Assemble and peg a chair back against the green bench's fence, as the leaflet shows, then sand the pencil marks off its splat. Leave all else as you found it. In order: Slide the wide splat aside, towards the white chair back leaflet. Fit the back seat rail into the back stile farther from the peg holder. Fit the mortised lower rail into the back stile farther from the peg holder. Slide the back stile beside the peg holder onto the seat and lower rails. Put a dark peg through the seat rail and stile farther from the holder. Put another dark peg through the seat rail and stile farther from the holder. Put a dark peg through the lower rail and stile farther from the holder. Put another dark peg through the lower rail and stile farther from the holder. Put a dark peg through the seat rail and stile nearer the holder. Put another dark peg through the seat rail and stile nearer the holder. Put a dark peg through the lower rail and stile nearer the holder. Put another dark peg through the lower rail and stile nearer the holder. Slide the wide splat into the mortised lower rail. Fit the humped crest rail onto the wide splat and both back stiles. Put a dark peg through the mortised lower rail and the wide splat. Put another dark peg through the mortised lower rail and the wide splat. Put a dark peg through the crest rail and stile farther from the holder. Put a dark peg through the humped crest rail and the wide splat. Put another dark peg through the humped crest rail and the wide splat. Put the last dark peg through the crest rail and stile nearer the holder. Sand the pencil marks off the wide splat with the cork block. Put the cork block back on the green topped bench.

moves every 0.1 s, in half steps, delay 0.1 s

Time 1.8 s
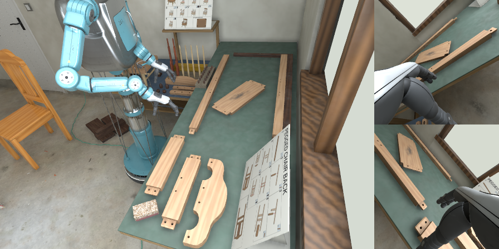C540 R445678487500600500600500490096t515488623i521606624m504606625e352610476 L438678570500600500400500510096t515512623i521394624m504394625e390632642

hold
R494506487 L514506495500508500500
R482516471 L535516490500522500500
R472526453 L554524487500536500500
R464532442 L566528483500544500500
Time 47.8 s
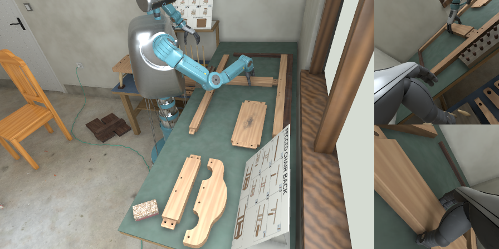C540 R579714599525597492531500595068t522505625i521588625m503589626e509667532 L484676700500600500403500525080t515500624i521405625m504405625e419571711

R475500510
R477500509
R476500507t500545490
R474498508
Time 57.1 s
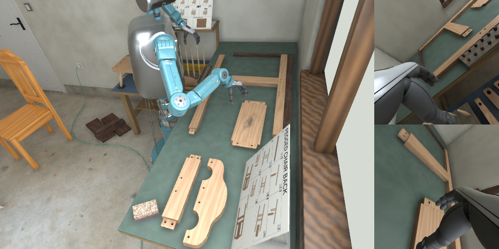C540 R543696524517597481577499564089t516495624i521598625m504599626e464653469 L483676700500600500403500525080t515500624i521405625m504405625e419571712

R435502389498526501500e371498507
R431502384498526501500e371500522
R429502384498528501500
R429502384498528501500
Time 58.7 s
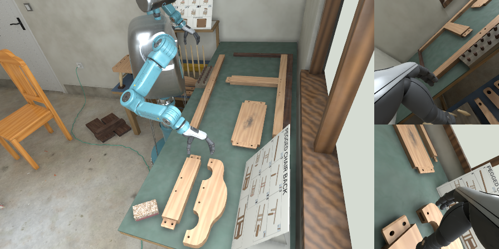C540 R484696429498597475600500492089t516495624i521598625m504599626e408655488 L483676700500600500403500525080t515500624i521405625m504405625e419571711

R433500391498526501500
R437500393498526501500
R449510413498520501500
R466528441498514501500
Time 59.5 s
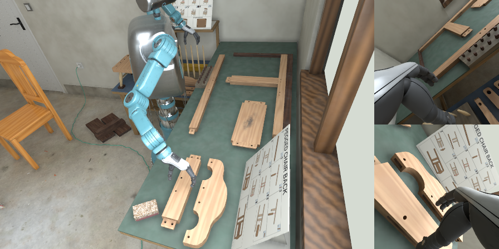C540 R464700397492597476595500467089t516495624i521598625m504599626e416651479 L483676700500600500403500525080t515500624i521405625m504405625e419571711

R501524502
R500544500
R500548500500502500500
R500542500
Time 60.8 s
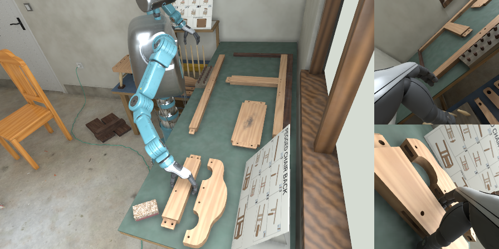C540 R464714397491597476594500467083t515498624i521596626m504597626e420656480 L483676700500600500403500525080t515500624i521405625m504405625e419571711

Rt500511500i500489500m500488500
Rt501500500i500494500m500493500
Rt501515500i500491500m500496499
Rt502533495i500482498m500492498
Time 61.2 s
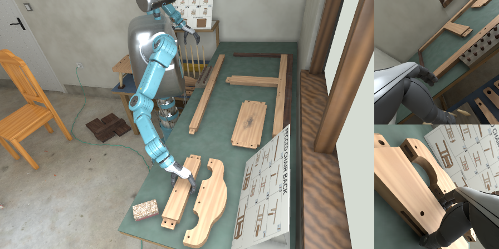C540 R464714397491597476594500467066t515505624i521586626m504586626e420656480 L483676700500600500403500525080t515500624i521405625m504405625e419571711

Rt503547489i499474496m500488497
Rt503544490m500486497
Rt503544489i499470495m501483497
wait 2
R502492499
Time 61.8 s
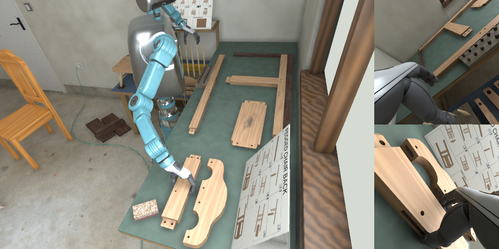C540 R463714397491597476594500467062t515509624i521586625m504586625e420656480 L483676700500600500403500525080t515500624i521405625m504405625e419571711

R502482499
R502464499
R503448505
R510434522500494500500
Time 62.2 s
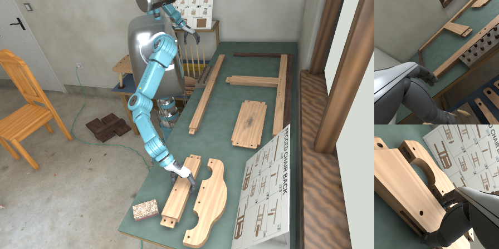C540 R464711397491597476594500467062t515509624i521586626m504586625e419655480 L483676700500600500403500525080t515500624i521405625m504405625e419571711

R523436543500488500500
R537460567500482500500
R548484586500478500500
R554498594502474499500
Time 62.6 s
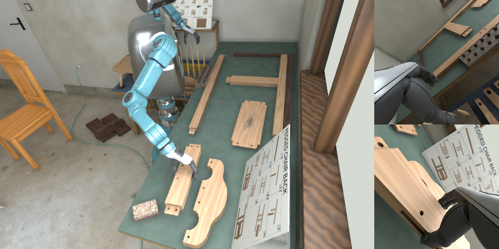C540 R468699405493596474597500474062t515509624i521586626m504586625e412652483 L483676700500600500403500525080t515500624i521405625m504405625e419571711

R555500596502474499500
R553502597502474499500
R554502599502474499500
R556500598502472499500
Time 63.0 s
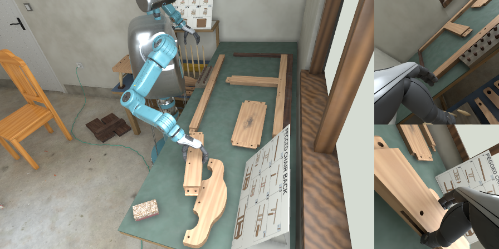C540 R480699425498596474600500492062t515509624i521586626m504586625e408655489 L483676700500600500403500525080t515500624i521405625m504405625e419571711

R555500596500472500500
R555500596502474499500
R555500596502474499500
R555500596502474499500
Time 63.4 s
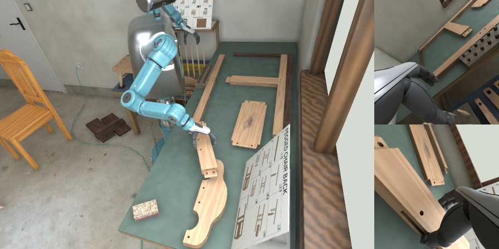C540 R492700446503596473599500512062t515509624i521586626m504586625e408657492 L483676700500600500403500525080t515500624i521405625m504405625e419571711

R553498597502474499500
R553498597500474500500
R555498596500474500500
R554500594503474500500
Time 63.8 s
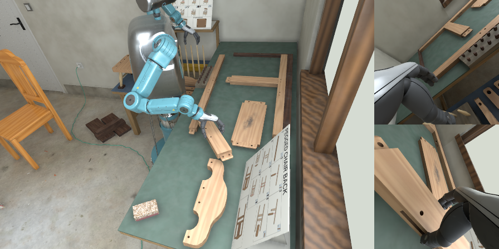C540 R504700466508596474595500531062t515509624i521586626m504586625e411660491 L483676700500600500403500525080t515500624i521405625m504405625e419571711

R554500594503474500500
R554500594500474500500e550524487
R555498596502474499500
R553498597502474499500
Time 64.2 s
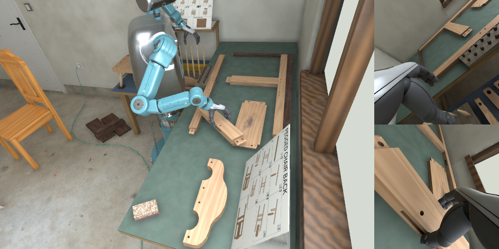C540 R516701486512596476588501548062t515509624i521586626m504586625e420664487 L483676700500600500403500525080t515500624i521405625m504405625e419571712

R552498595502474499500t504544489m500483497
R554498594500474500500
R554498594500474500500
R554498594502474499500e588526504
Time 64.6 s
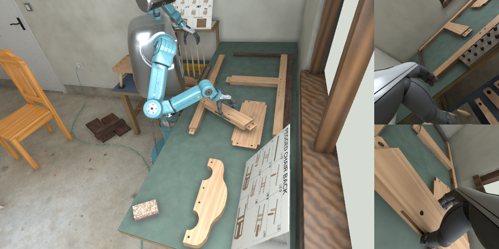C540 R528701507516596479577501564062t515509625i521586626m504586625e435669484 L483676700500600500403500525080t515500624i521405625m504405625e419571712

R554498594502474499500e591526515
R555498596502474499500e593522521
R554498594503474500500e593518528
R552500595503474500500e591518539
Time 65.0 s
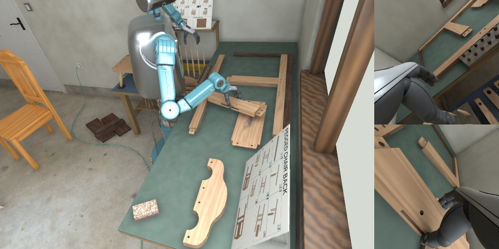C540 R540702527520596482564501577062t516509625i521586626m504586625e455674486 L483676700500600500403500525080t515500624i521405625m504405625e419571711

R553500597502474499500e589516547
R555498596502474499500e587512554
R554498594502474499500
R551504591502474499500
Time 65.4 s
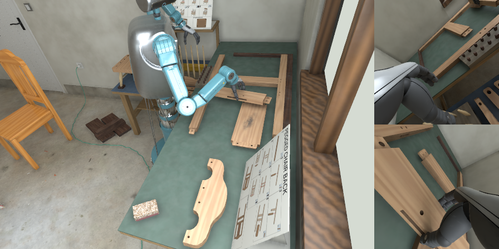C540 R552702547522597487548501588062t516509625i521586626m504586625e474677496 L484676700500600500403500525080t515500624i521405625m504405625e419571711

R546512583502478499500
R530526557502486499500
R514536527502492499500
R503534508
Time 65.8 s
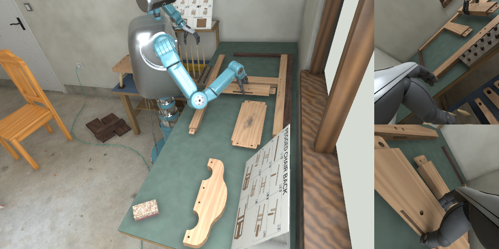C540 R561706564524597490534501594062t516509625i521586626m504586625e487677507 L484677700500600500403500525080t515500624i521405625m504405625e419571711

R498524501
R498520501
R500518500
R502512499
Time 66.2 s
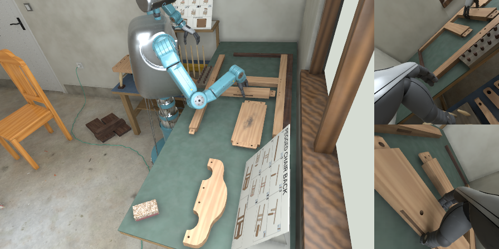C540 R562712565525596491532500595062t516509625i521586626m504586625e486678508 L483676700500600500403500525080t515500624i521405625m504405625e419571711

R504506499
R504502499
hold
hold
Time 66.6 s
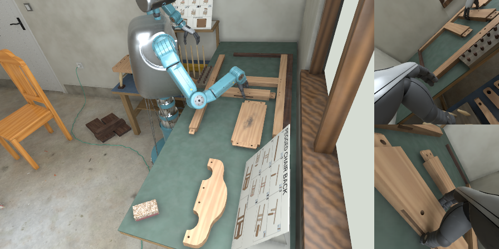C540 R562714565525596491532500595062t516509625i521586626m504586625e486678508 L483676700500600500403500525080t515500624i521405625m504405625e419571711

R504502499
R509502499
R513502498
R514502495t502544489
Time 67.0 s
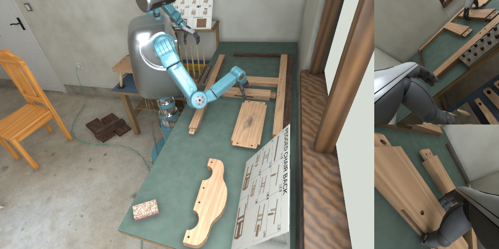C540 R563714565525596491532500595062t516509625i521586626m504586625e486678509 L483676700500600500403500525080t515500624i521405625m504405625e419571711

R519502492
R522502490
R526502489
R526502489
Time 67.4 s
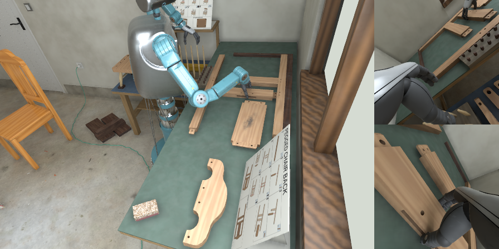C540 R567714563525597491532500595062t515509625i521586626m504586625e489677509 L483676700500600500403500525080t515500624i521405625m504405625e419571711

R526502489500498500500
R525502490
hold
R508500497
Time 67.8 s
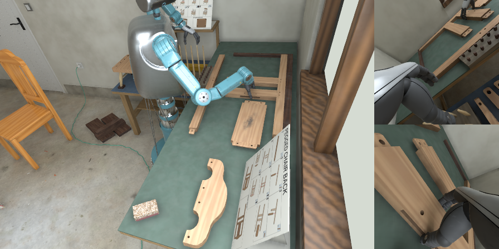C540 R572714561524597491531501595062t516509625i521586626m504586625e493675510 L483676700500600500403500525080t515500624i521405625m504405625e419571711

hold
hold
R506502501
R505502504
hold
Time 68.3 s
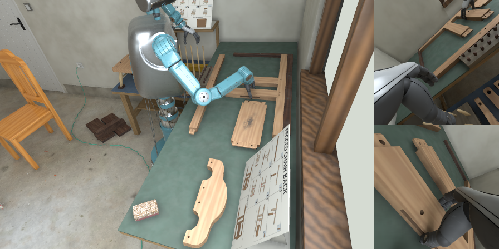C540 R572714561524597491531501595062t516509625i521586626m504586625e493675510 L483676700500600500403500525080t515500624i521405625m504405625e419571711

hold
hold
R503502498
hold
Rt501544489i500470495
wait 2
R503504498t499523497i499485499m500491499
Rt499500500i499500500m499500500
Rt500499500i499501500m500501500
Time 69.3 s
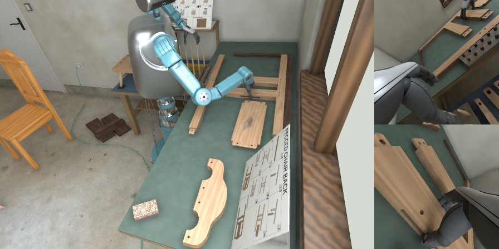C540 R572714562525597491532500595062t516509625i522586626m505586625e493675510 L483676700500600500403500525080t515500624i521405625m504405625e419571711

Rt500499500i500502500m500502500
Rt500499500i500502500m500502500
Rt500498500i500502500m500502500
Rt499491500i500508500m500508500
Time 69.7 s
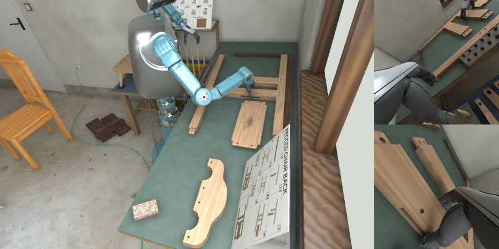C540 R573714561525596491532500595069t516505624i522589626m504589626e493675510 L483676700500600500403500525080t515500624i521405625m504405625e419571711

Rt499489500i500511500m500510500
Rt499493500i500508500m500508500
Ri499502500m500502500
R498482501t500501500i499497500m500498500
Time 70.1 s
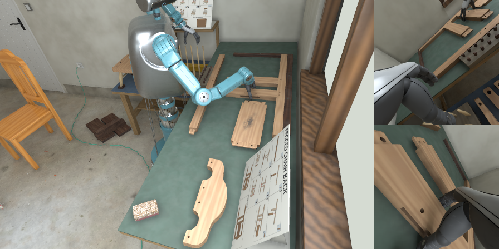C540 R573714561525596491532500595088t515496624i522600626m504598626e493675510 L483676700500600500403500525080t515500624i521405625m504405625e419571711

R498452501
R501444502t500501500e515484487
R501468502e520472469
Re522464455
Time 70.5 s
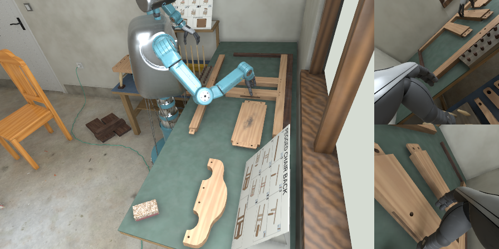C540 R572706562525596491531500595084t515497625i521596626m504596626e495673509 L483676700500600500403500525080t515500624i521405625m504405625e419571711

Re523458452
Re523456457
Re522454462
Re522452465
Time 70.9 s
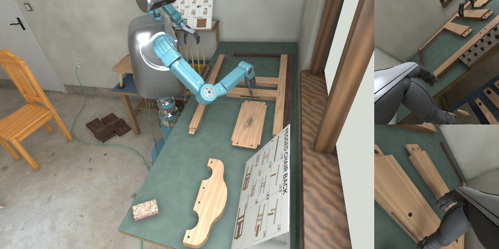C540 R573706562525596491532501595084t515497625i521596626m504596626e499665499 L483676700500600500403500525080t515500624i521405625m504405625e419571711

Re523452470
Re522452475
Re522452480
R500500500e522452482
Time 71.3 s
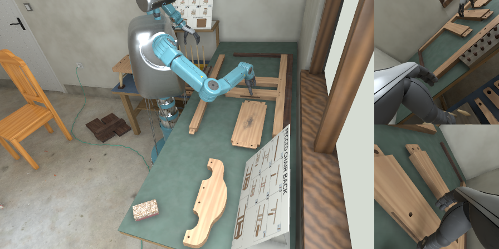C540 R573706562525596491532501595084t515497625i521596626m504596626e504655493 L483676700500600500403500525080t515500624i521405625m504405625e419571711

Re521454488
Re520454491
Re520454493
R496492501501502502500t500503500i500498500m500497500e517458493
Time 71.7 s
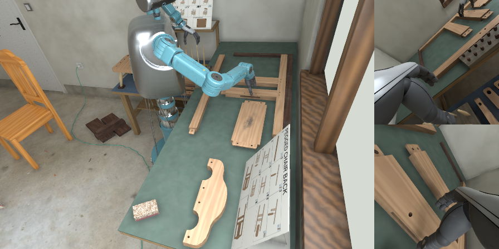C540 R573706561525596491532500595084t515497625i521596626m504596626e509645490 L483676700500600500403500525080t515500624i521405625m504405625e419571712

R484462509501512502500t500508500i500492500m500492500e506466488
R467442519498524501500t500511500i500489500m500489500e498480487
R444458535498542501500t500511500i500489500m500489500e497506500
R429484545500556500500t500505500i500498500m500498499
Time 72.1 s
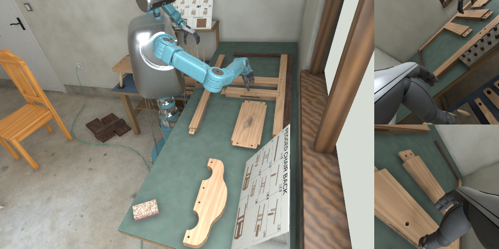C540 R567698564523597488543501590067t515505625i521588626m504588626e510638488 L483676700500600500403500525080t515500624i521405625m504405625e419571712

R419498552500566500500t500499500i500501500m500499500
R412498556500574500500t500502500i500498500m500498500
R408498560500576497500t500513499i500490499m500494499
R408496560500576497500t500499500i500501500m500499500
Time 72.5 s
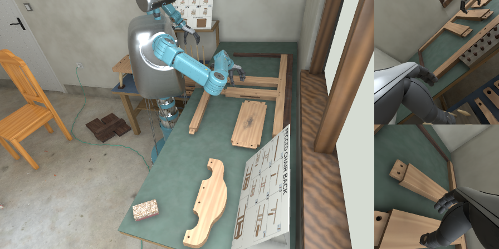C540 R549697575515597479581501559061t515509625i521585626m504584625e511647496 L483676700500600500403500525080t515500624i521405625m504405625e419571711

R419498552500568500500t500501500i500499500m500499500e508556616
R434500541498554501500t500496500e508534602
R441500538500544503500e541470591
R441500538500542503500e577392600
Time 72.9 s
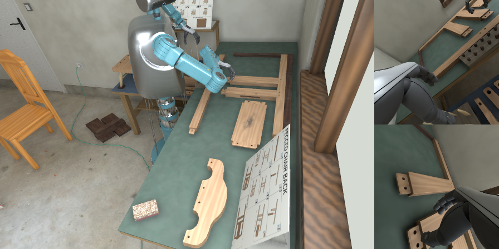C540 R533697585504597475598500517056t515512625i521582626m504582625e513659518 L483677700500600500403500525080t515500624i521405625m504405625e419571711

R438500536497552502500e572358628
R432502535496560501500e537380640
R440514532497554500500e504434617
R456528524498540501500e490476580
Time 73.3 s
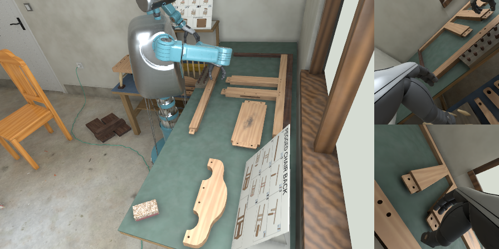C540 R519697593496597475598499480055t515511624i521582626m504582625e526636543 L483677700500600500403500525080t515500624i521405625m504405625e419571712

R475524513500522503500e490496541
Re498498514
R498502501
hold
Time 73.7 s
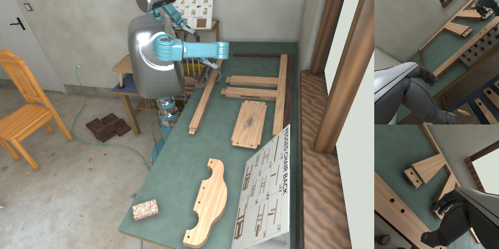C540 R514701596492597475594500467055t515511624i521582626m504582625e524633554 L483677700500600500403500525080t515500624i521405625m504405625e419571711

Rt500498500i500502500m500502500
Rt500496500i500504500m500504500
hold
hold
R499502498
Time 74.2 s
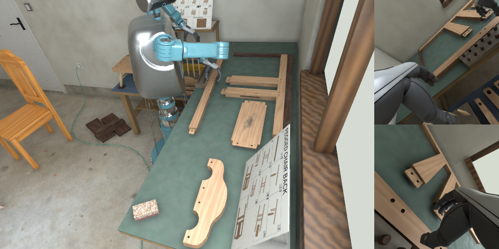C540 R514701596491597475594500467061t515509624i521585626m504585625e524633554 L483676700500600500403500525080t515500624i521405625m504405625e419571711

R486510490500498500500e500498500
R469518480500496500500e498502501
R466524480501494502500
R474530484
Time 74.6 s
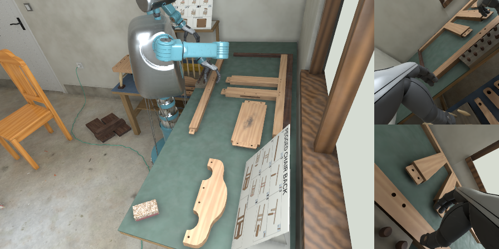C540 R511703594492597475595500468063t515508624i521586626m504586625e524633554 L483676700500600500403500525080t515500624i521405625m504405625e419571711

R487534492500498500500
R493534497e492528499
R498534501e490528497
R500532500
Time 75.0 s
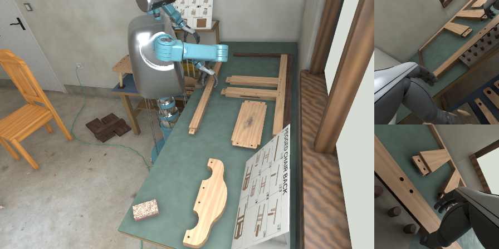C540 R508710592492597475596500470063t515508624i521586626m504586625e523638554 L483676700500600500403500525080t515500624i521405625m504405625e419571711

R502520499
R500508500
R500502500
Rt500503500i500499500m500498500
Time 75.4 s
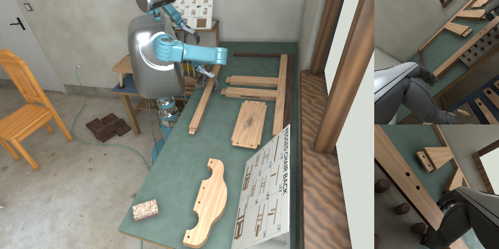C540 R508714592492597475595500470063t515508624i521586626m504586625e522641553 L483676700500600500403500525080t515500624i521405625m504405625e419571712

Rt500509500i500493500m500492500
Rt500513500i500489500m500488500
Rt500512500i500489500m500488500
Rt500510500i500488500m500488500
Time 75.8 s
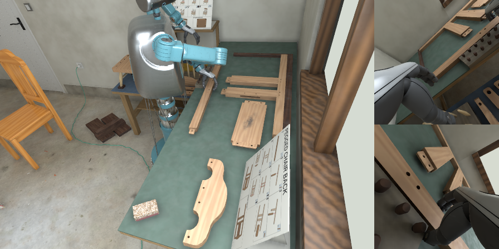C540 R508714592492597475596500470046t515517624i521578626m504577625e521641553 L483676700500600500403500525080t515500624i521405625m504405625e419571712

Rt500503499i500495499m500498499
Rt501519495i500488497m500494497
Rt503535489i500479494m500489496
Rt504541485i499475492m500486496
hold
Rt504541484i499472491m500484495
hold
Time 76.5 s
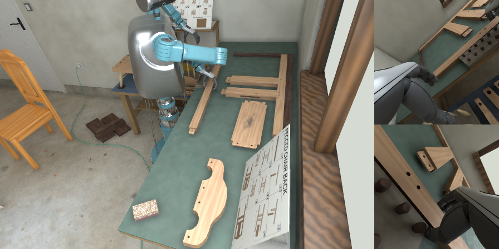C540 R508714592492597475596500470038t515521624i521574625m504574625e521641553 L483676700500600500403500525080t515500624i521405625m504405625e419571712

hold
R517498510500508500500
R533498519500514500500e498504501
R541498513e501502494
R538496502500504500500
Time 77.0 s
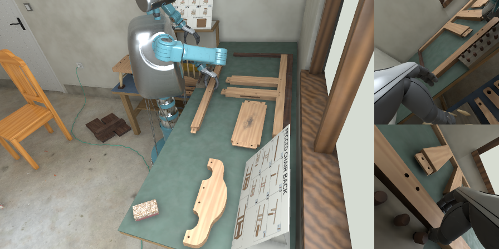C540 R511714594490597476594501465038t513520624i521573625m504574625e521642554 L483676700500600500403500525080t515500624i521405625m504405625e419571711

R535496495
R536498492
R533498491
R530498491
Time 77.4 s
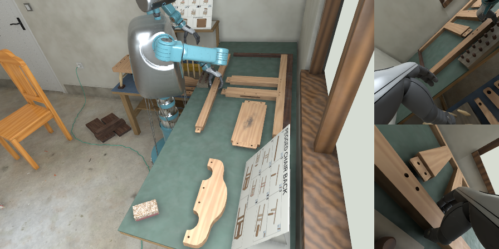C540 R519714593490596476594501465038t514520624i521573625m504574625e523641551 L483676700500600500403500525080t515500624i521405625m504405625e419571712

R528498491
R524498493
R520498493t507542483
R517498496
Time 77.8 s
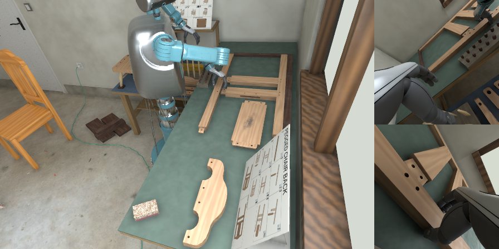C540 R524714591490596476594501465038t514520624i521572625m504574625e524639548 L483676700500600500403500525080t515500624i521405625m504405625e419571712

R510498498
hold
hold
R498498501
R493498505
